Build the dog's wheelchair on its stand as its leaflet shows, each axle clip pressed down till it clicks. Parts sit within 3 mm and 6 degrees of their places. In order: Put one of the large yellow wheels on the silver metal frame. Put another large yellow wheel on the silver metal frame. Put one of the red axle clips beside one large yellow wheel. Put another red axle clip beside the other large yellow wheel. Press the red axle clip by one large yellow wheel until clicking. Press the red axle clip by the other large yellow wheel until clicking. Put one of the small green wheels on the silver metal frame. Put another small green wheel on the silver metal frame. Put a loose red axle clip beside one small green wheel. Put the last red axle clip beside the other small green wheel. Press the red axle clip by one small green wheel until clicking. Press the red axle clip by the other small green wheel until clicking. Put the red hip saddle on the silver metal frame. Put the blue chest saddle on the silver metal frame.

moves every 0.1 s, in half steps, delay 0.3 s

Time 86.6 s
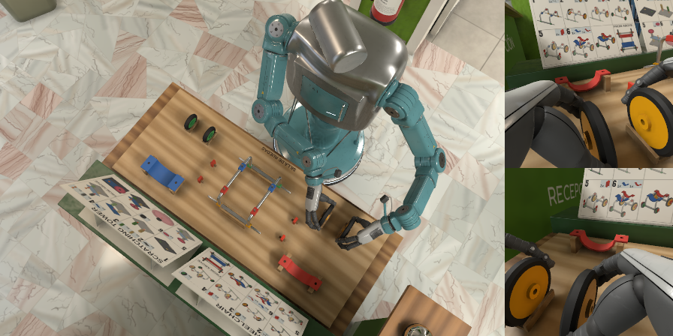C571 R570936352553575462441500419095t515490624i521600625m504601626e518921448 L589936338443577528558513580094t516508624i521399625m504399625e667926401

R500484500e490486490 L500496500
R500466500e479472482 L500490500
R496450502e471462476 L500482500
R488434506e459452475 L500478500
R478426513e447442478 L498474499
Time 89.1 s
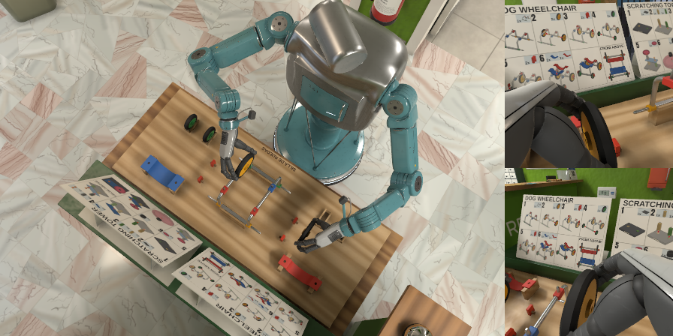C571 R494886383553575462442500419095t515490624i521600625m504601626e460889478 L550919332443577528558513580094t515508624i521399625m504399625e642921379

R408552504 L443514490
R413556500 L446516492
R429562495 L452520494
R447568488 L455524497
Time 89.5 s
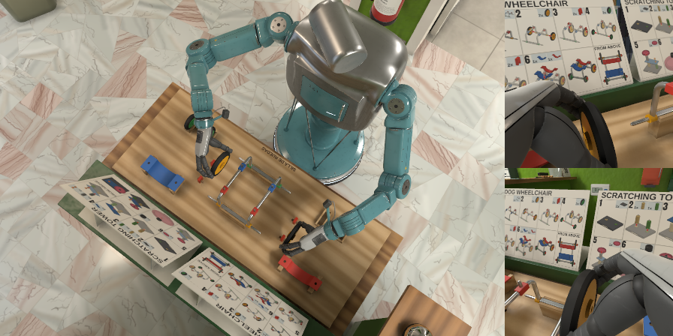C571 R471896386554575462442500419095t515490624i521600625m504601626e458893491 L536923330443577529558513580094t515508624i521399625m504399625e628921377

R465574479e509520492 L460526498
R480580473 L464526501
R488582469500502503500 L472526501
R493582470 L478526503
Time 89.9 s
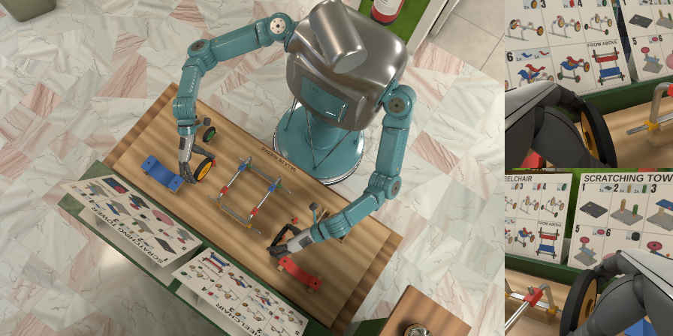C571 R460908385554575462442500419095t515490624i521600625m504601626e459896492 L527927329443577528558513580094t515508624i521399625m504399625e622920377

R493574472 L485520504
R493564475 L489516504
R496544482 L492512504
R498528489 L494508501
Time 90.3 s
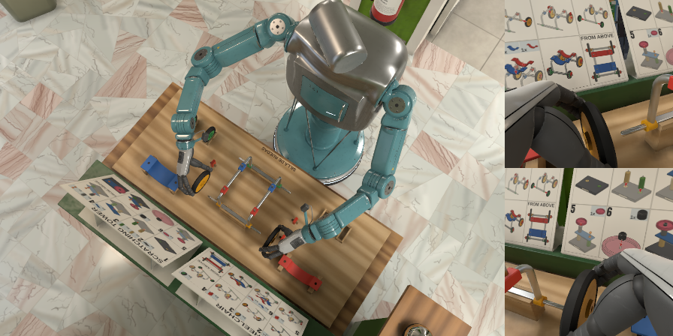C571 R457927378553576462441500419095t515490624i521600625m504601626e463903486 L521933329443577528558513580094t515508624i521399625m504399625e616921378

hold
R501504498 L500500500
R500500500
hold
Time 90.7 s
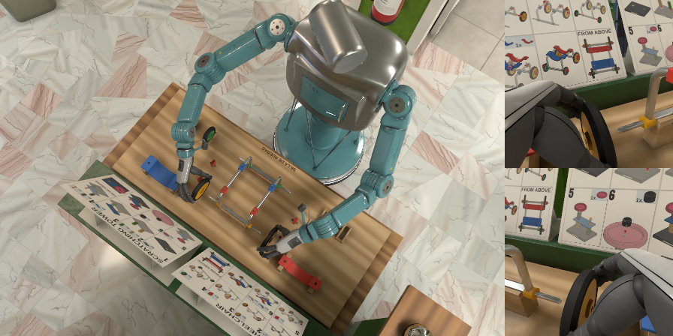C571 R456934375553576462441500419095t515490624i521600625m504601626e465905483 L520934330443577528558514580094t515508624i521399625m504399625e616922379

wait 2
R501500498 L498500503
R505500496 L495500504
R509502494498498499500 L490500507498500499500
R513502492 L487500508
R514504491 L484500511498500499500
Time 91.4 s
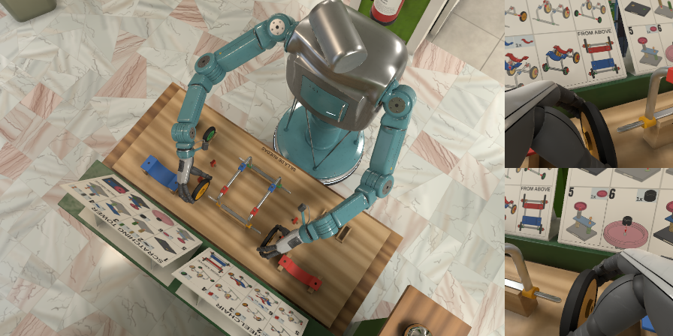C571 R457934375552576462441500419095t515490624i521600625m504601626e465905483 L519934330443577528558514580094t515508624i521399625m504399625e616922379

R514502491 L486500509m501512501
R514502491500500497500 L486500509
R513500490 L486500509
R514500488500500500500 L484500511
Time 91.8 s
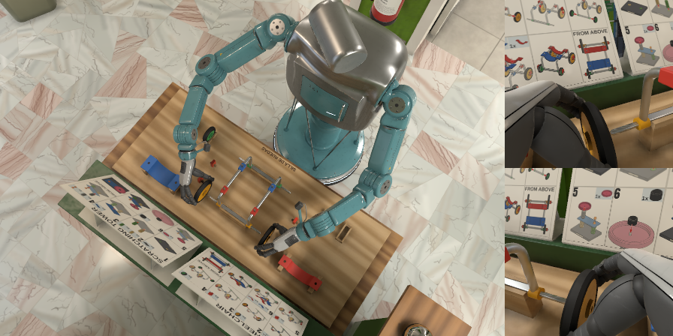C571 R459934373553575461442500419095t515490624i521600625m504601626e466906482 L517935331443578527558514580094t515508624i521399625m504399625e614922379

R518498486 L480500513
R525498483 L477500518
R527500480 L473500520
R526500482 L473500520
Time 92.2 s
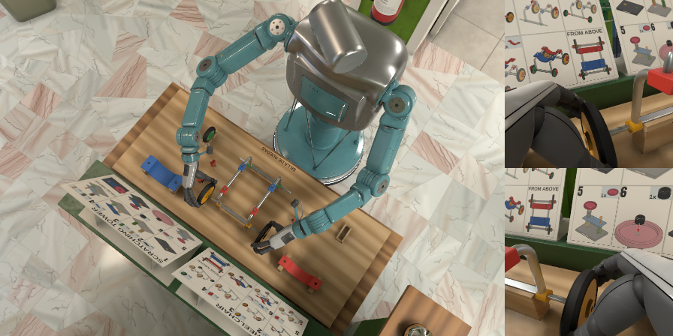C571 R462935371554575462442500419095t515490624i521600625m504601626e467907480 L514935333443578527558514580094t515508624i521399625m504399626e612922380

R522500484 L477502515
R517500487 L483502513
R512500491t502533503m501488500 L488502509
hold
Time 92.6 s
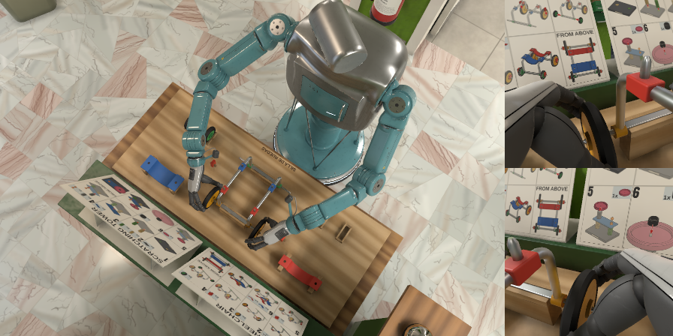C571 R467935367554575462442500419095t515490624i521600625m504601626e468907477 L509935337443578527558514580094t515508624i521399625m504399626e608923382

hold
hold
hold
hold
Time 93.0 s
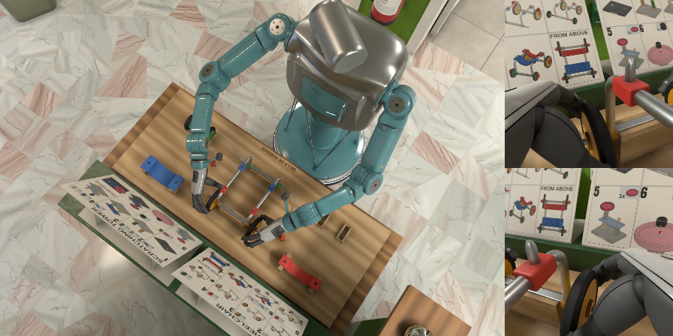C571 R469935365554575461442500419095t515491624i521600625m504601625e469907476 L506935339443578527558514580094t515508624i521399625m504399626e606923382

Rt501516503i499489501m500494500 Lt500487502i499510502m500506500
Rt499500500i500499500m500499500 Lt500501500i500501500m500501500
Rt500499500i500501500m500501500 Li500499500m500499500
Rt500499500i500501501m500501501 Lt500501500i500498500m500498500
Rt501500500i500502500m500502500 Lt500500501i500498500m500498500
Rt501499500i500501500m500502500 Lt500501500i500499500m500497500
R500502500t501494497i500506497m500508497 Lt500507497i499495497m500492497
Rt501493496i500509495 Lt500508496i499494496
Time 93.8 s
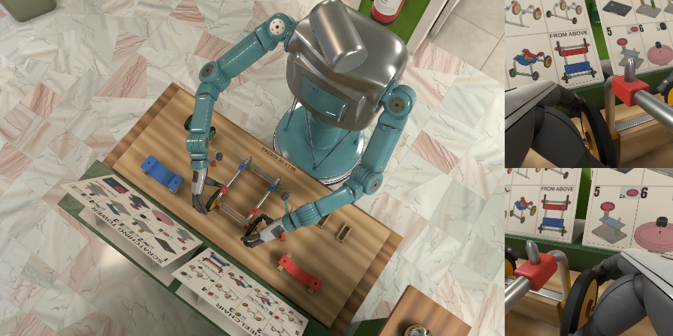C571 R470935365554575461442500419096t514488623i521604625m504603626e469907476 L506935339443578527558514580096t516511623i522395624m504397626e606923382

Rt501495496i500510494 Lt500506497i499493496
Rt500500499i500507494m500502499 Lt499501499i500492495
Rt500502501i500503498 Li500495496
Rt500502501i500499500 Li500498498
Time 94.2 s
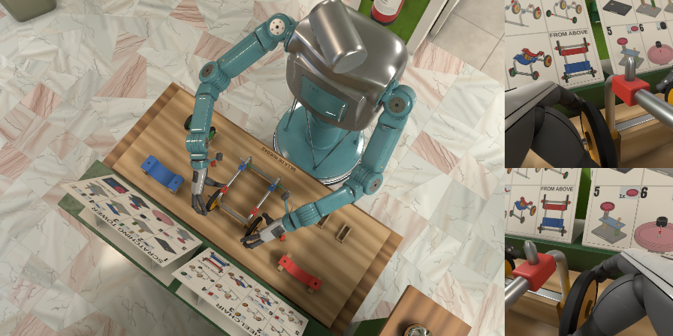C571 R470935365554575461442500419096t515481619i521608623m504610623e469908476 L506935339443578527558514580096t516518620i521392623m504390623e606923382

Ri500498501 Lt500499500i500501500
Li500501501
R497496500t500498499i500501499m500502499 L501496498t500502499i500499500m500498499
R494490505 L505490496
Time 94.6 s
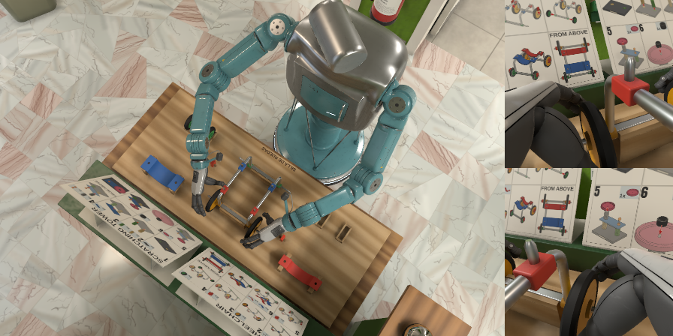C571 R470935365554575462442500419096t515482620i521612621m504611623e469908476 L506935339443578527558514580096t515517620i521388621m504389623e606923382

R486482509 L515480493
R479470515e483480513 L523470489
R473462520 L528462486
R472460521 L529458484
